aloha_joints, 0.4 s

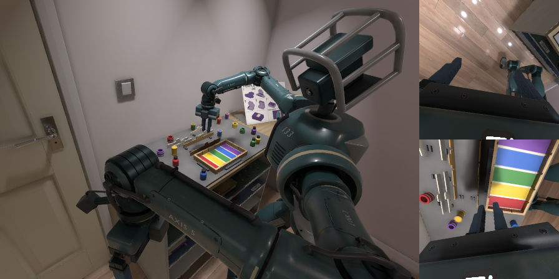R joints 117 49 -117 104 -74 80 -34, 454 -239 167, -1 1 -100, -99 12 1, 17. L joints -8 108 17 103 109 -93 17, 375 450 246, 0 0 -100, 0 -100 0, 110. Torso joints 356. Base. Camera 221 643 650, 20 -84 -51, -96 -28 8
[-0.146, 1.890, 0.290, 1.794, 1.909, -1.628, 0.303, 1.00, 2.036, 0.860, -2.040, 1.810, -1.294, 1.402, -0.598, 0.16, 0.356, 0.000, 0.000, 0.000]

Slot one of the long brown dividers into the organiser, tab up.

[-0.146, 1.889, 0.289, 1.794, 1.908, -1.627, 0.302, 1.00, 1.916, 0.946, -2.118, 1.766, -1.418, 1.282, -0.428, 0.16, 0.356, 0.000, 0.000, 0.000]
